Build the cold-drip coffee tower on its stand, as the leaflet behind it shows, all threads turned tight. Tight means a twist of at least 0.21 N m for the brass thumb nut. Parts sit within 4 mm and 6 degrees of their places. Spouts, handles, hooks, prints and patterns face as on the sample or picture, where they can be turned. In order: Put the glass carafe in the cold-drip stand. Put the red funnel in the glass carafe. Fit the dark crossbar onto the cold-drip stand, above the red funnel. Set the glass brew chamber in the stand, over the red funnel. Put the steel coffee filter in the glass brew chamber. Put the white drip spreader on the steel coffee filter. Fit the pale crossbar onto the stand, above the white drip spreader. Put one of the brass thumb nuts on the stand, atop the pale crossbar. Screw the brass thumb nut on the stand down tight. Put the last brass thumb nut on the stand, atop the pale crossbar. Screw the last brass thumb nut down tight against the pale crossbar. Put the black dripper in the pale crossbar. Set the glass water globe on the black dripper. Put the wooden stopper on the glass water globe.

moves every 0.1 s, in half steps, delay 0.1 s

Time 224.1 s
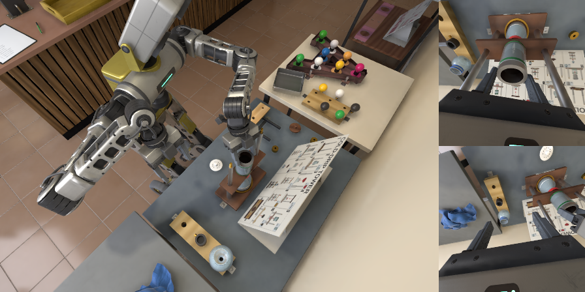C561 R465666323526594478565500576083e398646298 L519690343519594471582501557060e520657428

hold
L500504500500500500516
hold
hold
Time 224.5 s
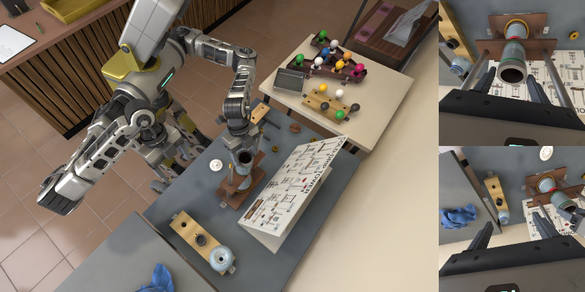C561 R465666323526594478565500576083e398646298 L519691343519594471582500557076e520657428

hold
L500498500
L497488504
L494478509500500500495
L484466522
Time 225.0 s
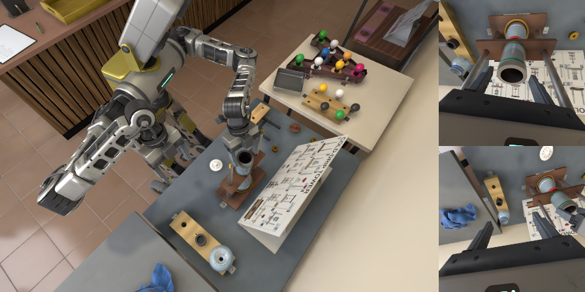C561 R465666323526594478565500576083e398646298 L518689344519594471582500557076e520657428

L476464537500500500493
L465496553
L456538560502502500491
L455570552502504500500e521538534
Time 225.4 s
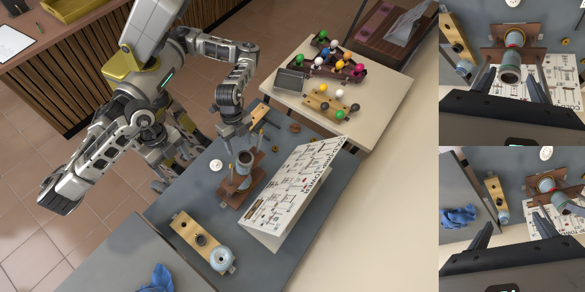C561 R465666323526594478565500576083e398646298 L511688354519594471583500556055e524657435

L458586538500504500492e516542527
L461594528
L462596522502502502492
L462596520
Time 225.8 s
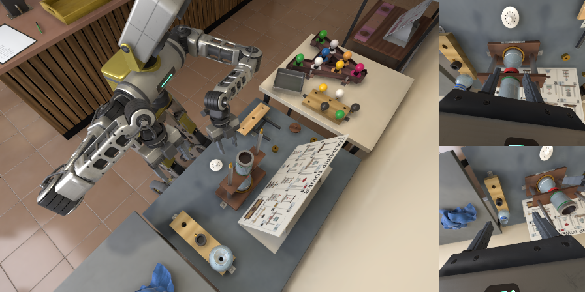C561 R465666324526594478565500576083e398646298 L503707361519594471584500555039e527667439

L462596520
L465596519500502500500
L465594519
L467584517e491542503
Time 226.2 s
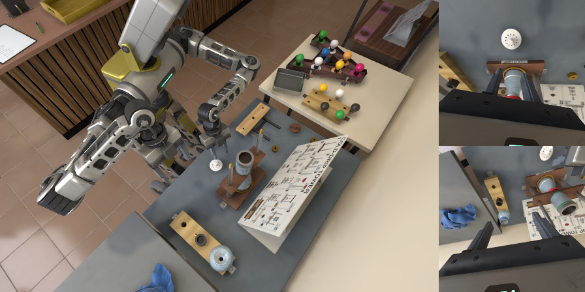C561 R465666323526594478565500576083e398646298 L496725364518594471584500554039e526676440

L472574514500500500497e492534501
R500500500 L481554507
L489532504
L496514501
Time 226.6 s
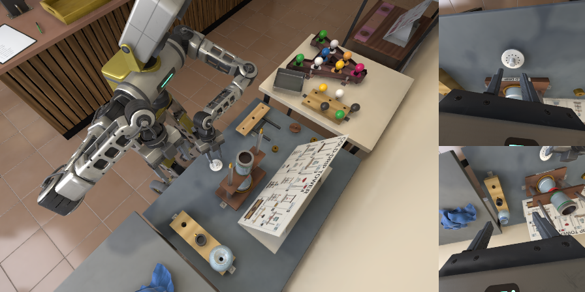C561 R465666323526594478565500576083e398646298 L490739367518594471584500554036e524685440

hold
hold
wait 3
L502504500
L502510498
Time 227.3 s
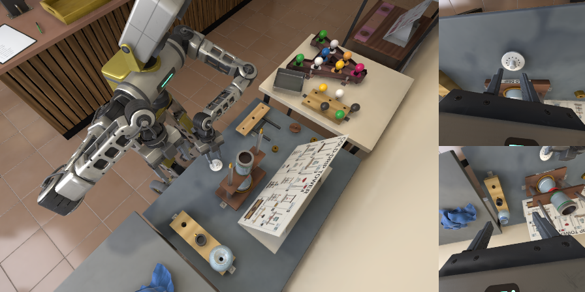C561 R465666323526594478565500576083e398646298 L490740367518594471584500554036e524685440

L502522498
L503530496500502500497
L503532494
L503530494
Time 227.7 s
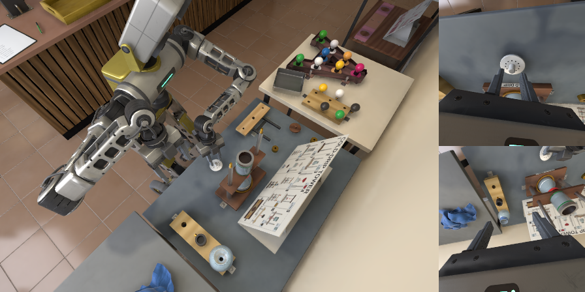C561 R465666323526594478565500576083e398646298 L491746366518594471585500553033e523688440

L503524496
L500516498
hold
hold
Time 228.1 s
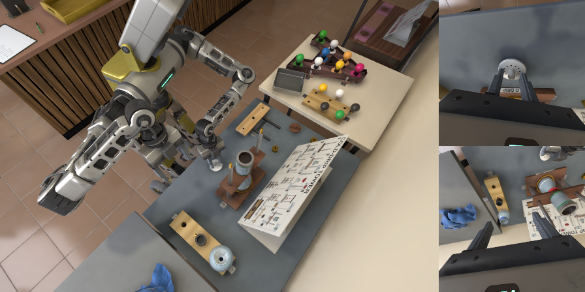C561 R465666323526594478565500576083e398646298 L491749366518594471585500553033e522690440

L500500500500500500467
hold
hold
hold
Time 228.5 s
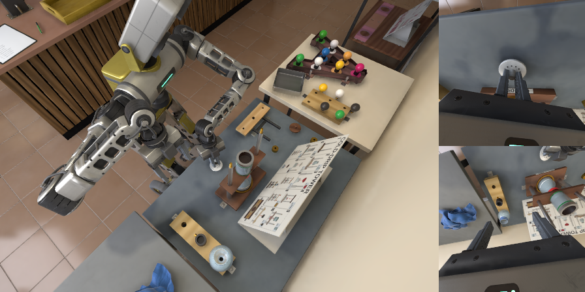C561 R465666323526594478565500576083e398646298 L491749365518594471585500553014e522690440

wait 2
L500488500
L502472500
L506446499
L512426500500498500500e514458500
L524410500e518446503
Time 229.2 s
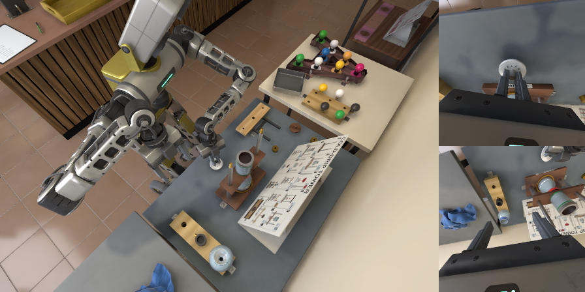C561 R465666323526594478565500576083e398646298 L492743365518594471585500553014e523687440

L537404498500498500500
L547402497500498500500
L549402498500498500500
L543402497500498500500
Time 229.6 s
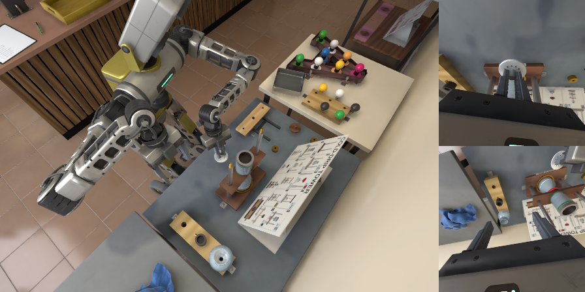C561 R465666323526594478565500576083e398646298 L499723365518594471584500554014e527676442

L533398495500498500500
L523396494e503438494
L513394492500498498500
L510394485
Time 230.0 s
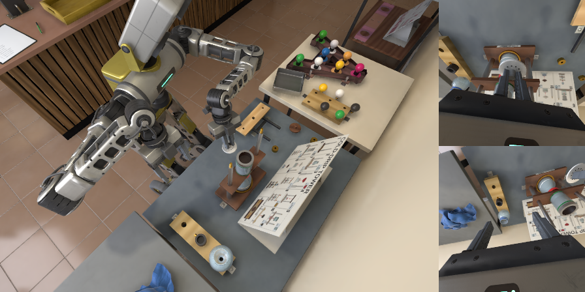C561 R465666323526594478565500576083e398646298 L506702364518594471583500555014e528665443

L514400474500498500500
L528420452
L537444431
L544476424
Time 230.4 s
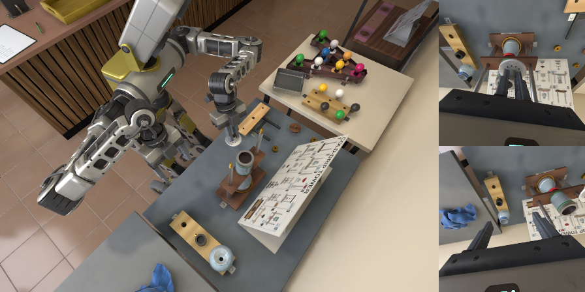C561 R465666324526594477565500576083e398646298 L511680357519594472583500556014e523651434

L542498428498498498500
L530514450
L517518472
L508514489
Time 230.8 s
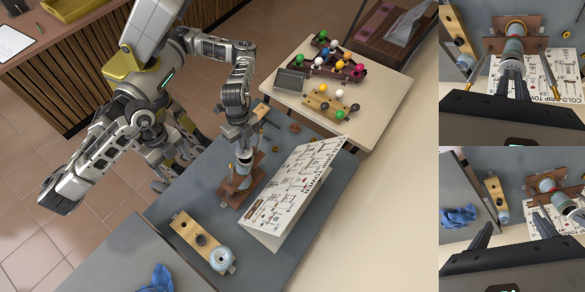C561 R465666323526594477565500576083e398646298 L518679344520594472582500557014e519651427

L503506496
hold
hold
L500506500
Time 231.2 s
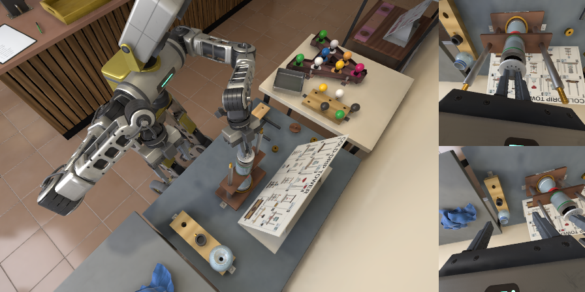C561 R465666323526594478565500576083e398646298 L519680343520594472582500557014e519651427

L500512500
L500516500
L500516500
L500514500
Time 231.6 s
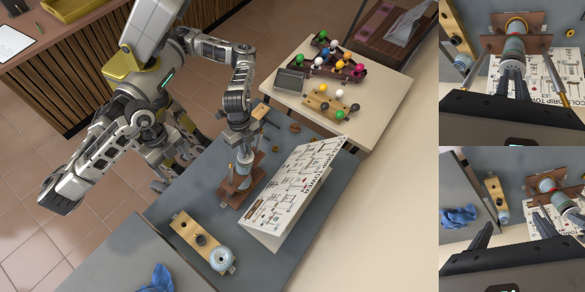C561 R465666323526594478565500576083e398646298 L519683343520594472582500557014e519653427

L500512500
L500512500
L500510500
L500506500
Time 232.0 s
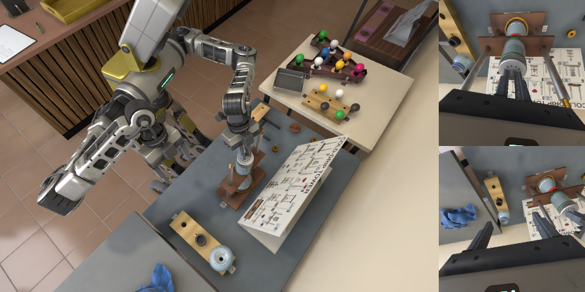C561 R465666323526594478565500576083e398646298 L519686343520594472582500557014e519654427

hold
hold
L500502500500500500515
hold
hold
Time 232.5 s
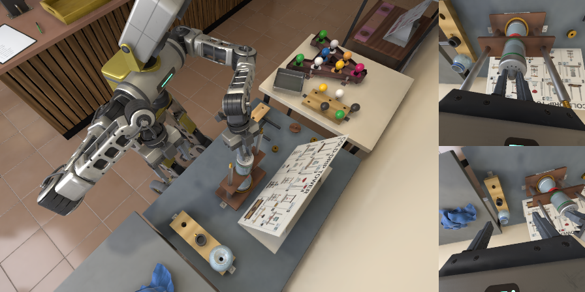C561 R465666323526594478565500576083e398646298 L519686343520594472582500557029e520655427

hold
L499494504
L497482506
R505502505 L492472523500500500503e508478515
R512504512 L488468549
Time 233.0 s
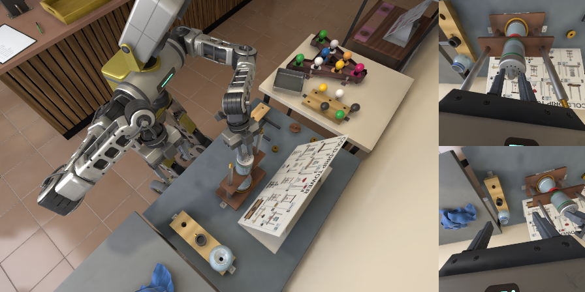C561 R465666323526594478565500576083e398645298 L518684344520594472582500557029e520652429

R528512529500494500500 L494482576500500500503
R547524548500486498500 L505506594
R563536563498480498500 L527528597502500502505
R568544571498480498500 L550544591
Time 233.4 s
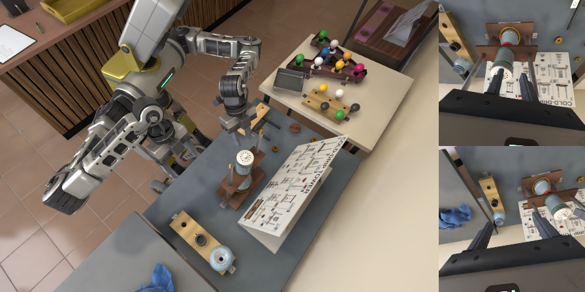C561 R473670331528594479560500580083e408642298 L518682361520594471582500557040e528655444

R567550575500482498500e585480511 L566554579502500500503
R563554577500482498500e587484516 L574558568
R561556576500478498500e586490520 L582556559500500500504
R557558576501470496500 L586554556
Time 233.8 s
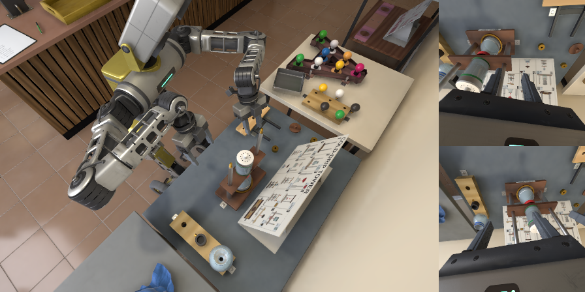C561 R485679345531593482550500587083e422639300 L530691375520594472582500557042e532661458

R557558576499464494500 L593548553
R557560578499460494500 L598540548
R557564578501462496500 L603528543500500500504
R556564580501464496500 L606518537
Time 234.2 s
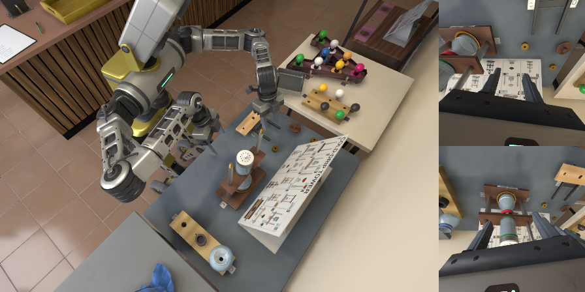C561 R498693364538592491523500597083e444643307 L552703388519594472582500557051e533669474

R556564580501464496500e575526540 L604512533e500494510
R554564581501464494500 L599508530
R554562579499464494500 L581506523
R554562579499462494500 L553506512
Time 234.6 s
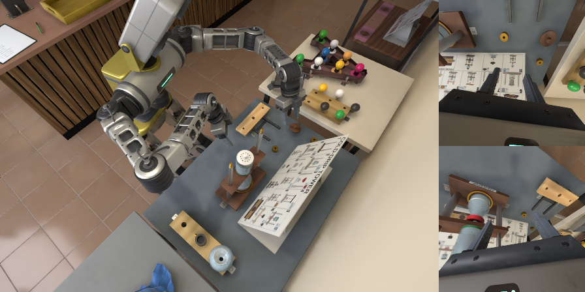C561 R510707381541591502497499600083e459650316 L574705395519594472582500557050e533668474

R554560581501462496500 L527504506
R552560583501462496500e552540555 L510502502
R552558581503462494500e546540556 L502500500
R552556581503460494500e540542555
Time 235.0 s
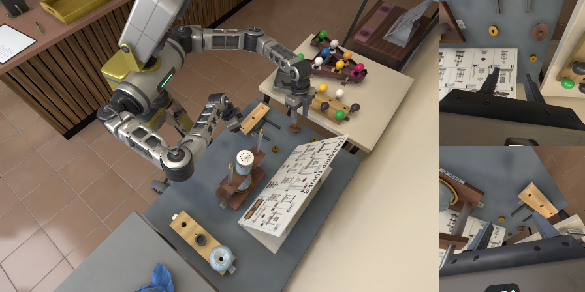C561 R521720399542590513470500595083e471659328 L579706396519594472582500557050e533668473

R549550577503460494500e536536554
R543544572503460494500e530536555
R537538561503462496500
R530534551503462496500
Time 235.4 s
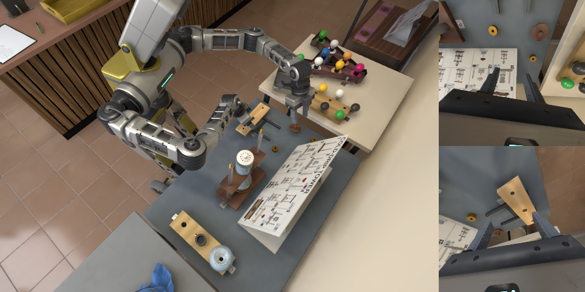C561 R529730414539588526447499584083e476665337 L579706396519594472582500557050e533668473

R527530545503464496500
R527530545503472496500
R524528540501482496500
R518526529500490498500
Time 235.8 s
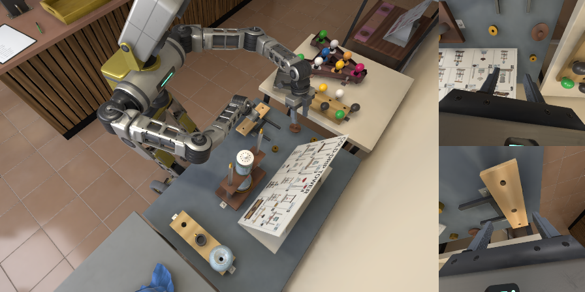C561 R536737426533587537426499567083e480673348 L579706396520594472582500557050e533668473

R512518516
hold
hold
hold
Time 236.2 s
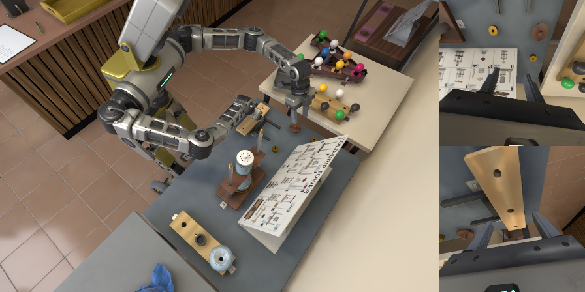C561 R538740429532587538424500565083e480675351 L579706396520594472582500557050e533668473

hold
R500504500
R500510500500498500497
R500520500
R500528500
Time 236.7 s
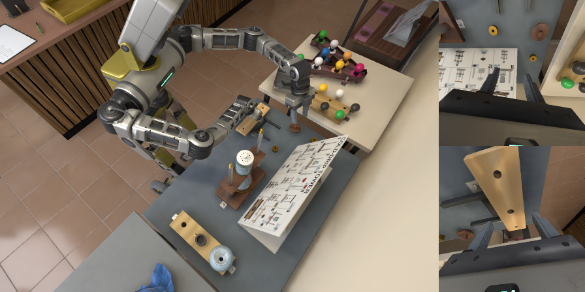C561 R538741429532587538424500565080e480676351 L579706396520594472582500557050e533668473

R500532500
R500532500
R500524500
R500516500
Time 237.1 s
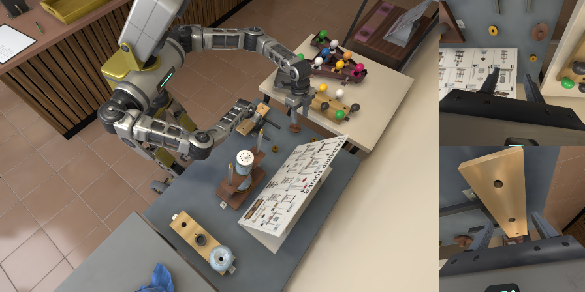C561 R538748429532587538423500564080e479680352 L579706396520594472582500557050e533668473

hold
hold
R498500500500500500460
R498500500500500500460
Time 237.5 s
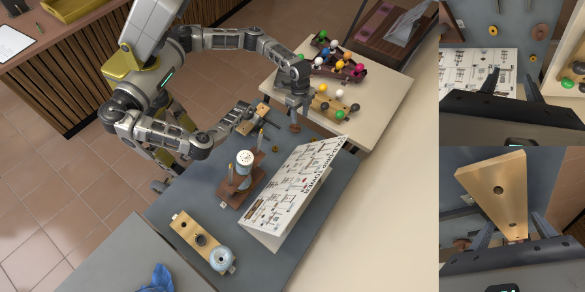C561 R538750429532587538423500564075e479681352 L579706396520594472582500557050e533668473

R500500498500500500460
R500500500500500500490
R500500500500500500490
R500500500500500500490
Re504492501
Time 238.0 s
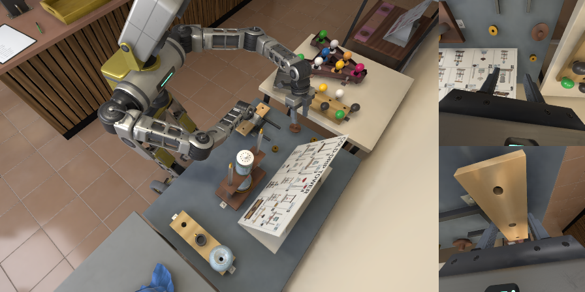C561 R538750429532587538423500564061e479681352 L579706396520594472582500557050e533668473

hold
hold
hold
hold
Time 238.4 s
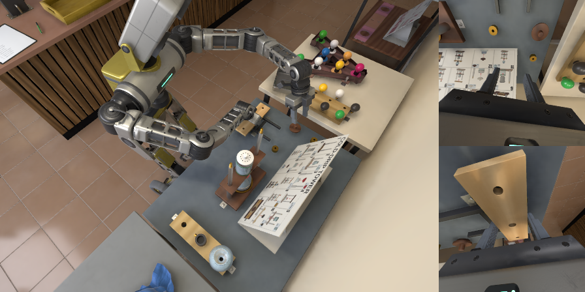C561 R538750429532587538423500564061e480680352 L579706396520594472582500557050e533668473

hold
R500486500
R498470498
R490444486
R478424472
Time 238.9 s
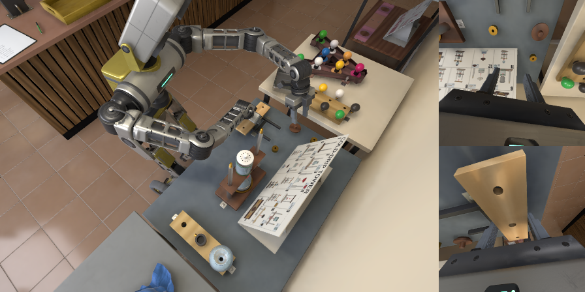C561 R538747429532587538423500564061e480678351 L579706396519594472582500557050e533668473

R464412458
R457410449e478438432
R454410442e471438429
R457410441500500500500e461442427
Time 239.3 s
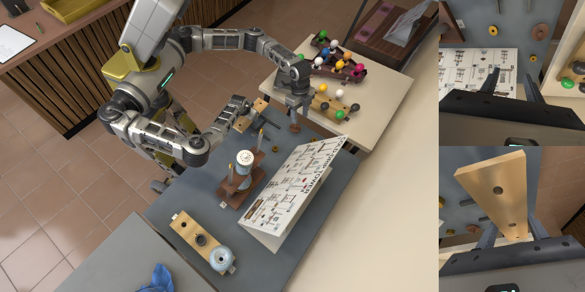C561 R531730420532587538424500564061e477667339 L579706396519594472582500557050e533668473

R459412439e458448435
R465408438e453452438
R472408437e450456444
R476408435e449454451
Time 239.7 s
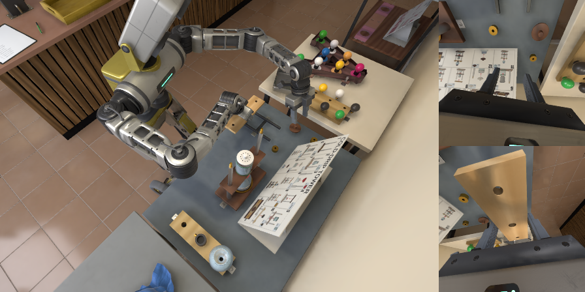C561 R523710408533586538424500565061e468656325 L579706396519594472582500557050e533668473

R478406434
R480406434
R482406432
R486406433
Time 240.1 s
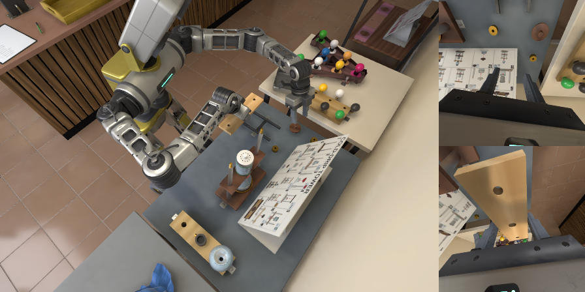C561 R517688392532587538423500564061e454646313 L579706396519594472582500557050e533668473

R489408429
R490414425
R493420418e456478481
R496428410e460482484
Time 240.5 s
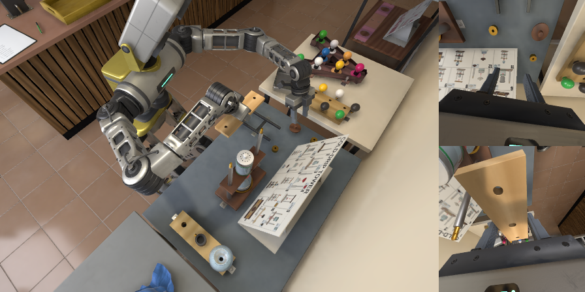C561 R515670376532587538423500564061e445642308 L579706396519594472582500557050e533668473

R503446401e466492485
R511468394
R516492397
R518510410
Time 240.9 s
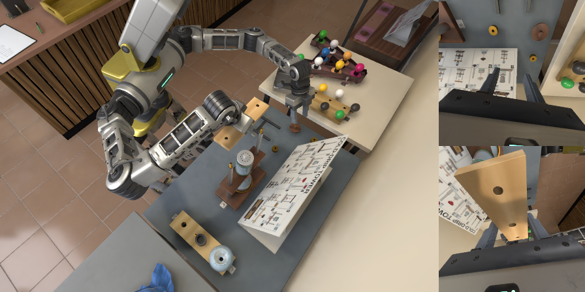C561 R515660358532587538423500564061e440641305 L579706396520594472582500557050e533668473

R514520439
R507520467
R502512488
R501504496
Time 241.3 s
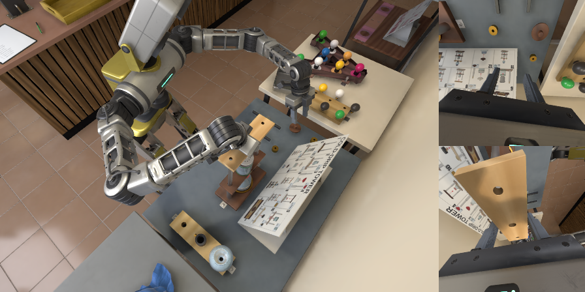C561 R518663344532587538423500564061e438645303 L579706396520594472582500557050e533668473

hold
hold
R500502502
R500504502
R500508500
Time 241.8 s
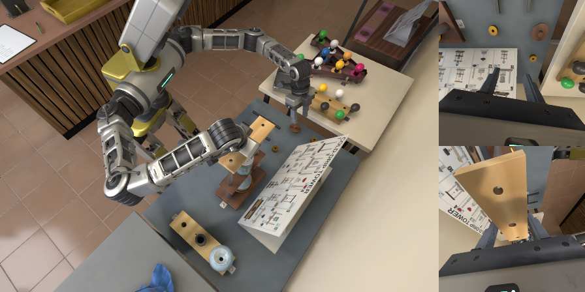C561 R518664344532587538423500564061e437646303 L579706396520594472582500557050e533668473

R500510500
R500510500
R500510500
R500510500
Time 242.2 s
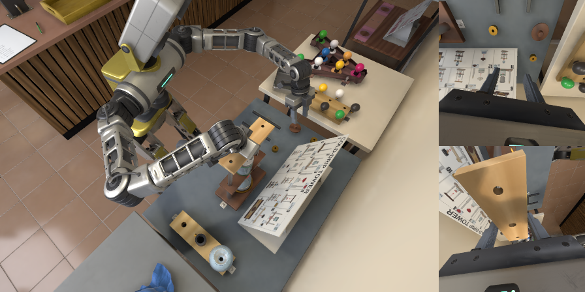C561 R518666344532587538423500564061e437647303 L579706396519594472582500557050e533668473

R500510502
R500510502
R500510500
R500510498
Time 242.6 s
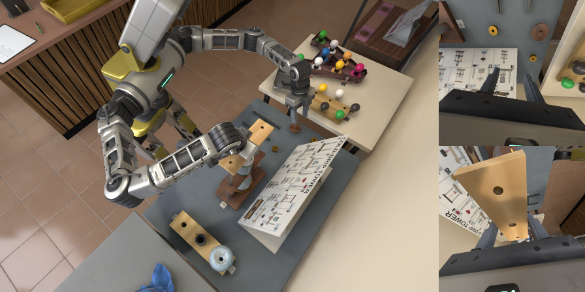C561 R518668344532587538423500564061e437647302 L579706396520594472582500557050e533668473

R500510498
R500510500
R500510500
R500510500
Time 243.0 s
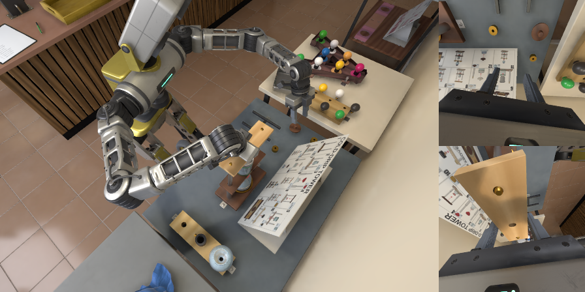C561 R518671344532587538423500564061e437649302 L579706396519594472582500557050e533668473

R498508500
R498506500
hold
hold
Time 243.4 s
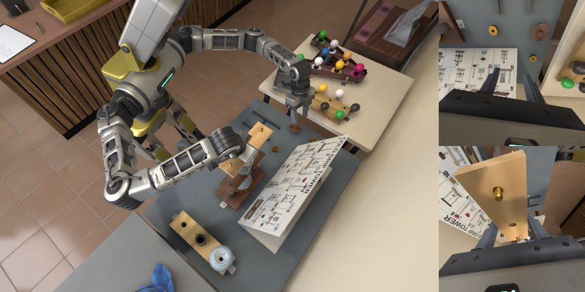C561 R518672344532587538423500564061e436649301 L579706396520594472582500557050e533668473

R500502500500500500515
hold
hold
hold
R498494500e500488502 L498504498
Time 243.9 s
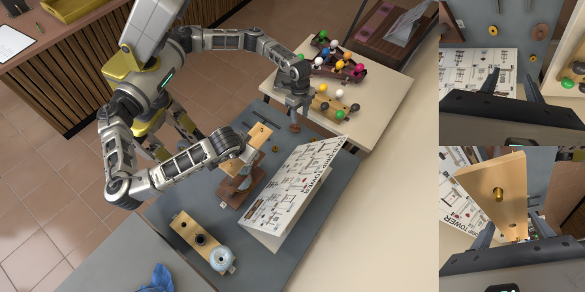C561 R518672344532587538423500564076e436650301 L579706396519594472582500557050e533668473

R495484495 L493510495500498500500
R485468481500502500500 L483526491500494500500
R473452467500504500500 L476548488500492500500
R457452453500512500497 L466568483500490500500
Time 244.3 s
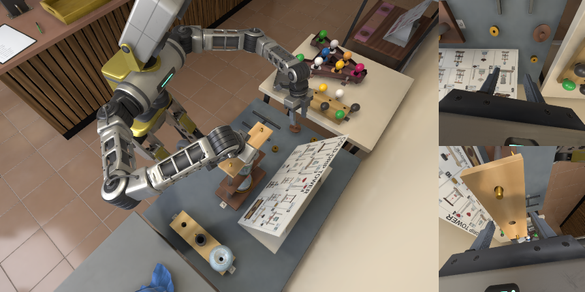C561 R516668341533587538424500565076e433647301 L577710395520594472581500559050e533671473

R443466438498522502500 L458580481500488500500
R433486427497528504500 L455586479500486500500
R429500422497528504500 L453586478500486500500e493536491
R431520422500528502497 L455582479500488500500e494530487
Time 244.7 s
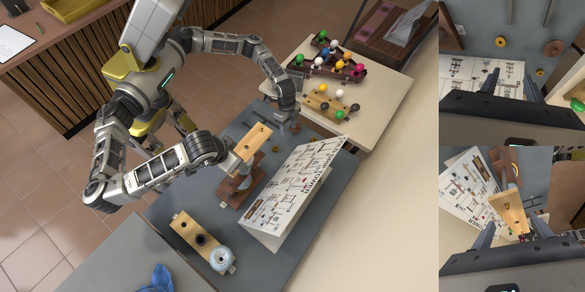C561 R505661330537587532434500575073e423647298 L569725391522594474576500566050e532677473

R437540423500528502500 L460574482500488500500e492532487
R447560425499528504500 L470558487500492500500
R454572430497528504500 L483538491500496500500
R460580433497528504496 L493522495
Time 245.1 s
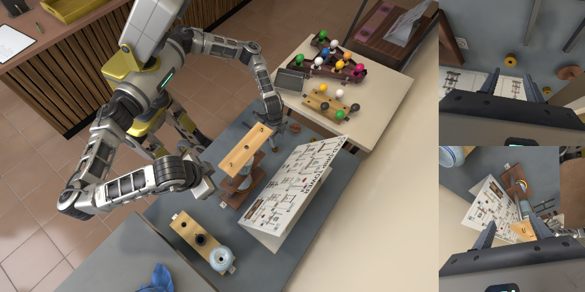C561 R491671311541588522453500588070e401655296 L561741387525594476570500572050e530685470

R463584438499526504500
R467588440499526504500
R469590442498528502500
R468592446498528502500
